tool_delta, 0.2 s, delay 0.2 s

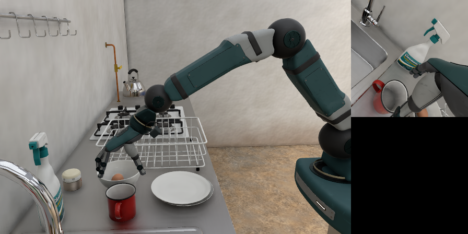R -159 381 688, 1 100 0, -100 1 -4, 96, tips 15 -12 123, 21 106 124, 4 106 125. Camera 1435, 0 30 95, 100 2 0

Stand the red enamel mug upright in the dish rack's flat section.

R500503503499500500500i500500500
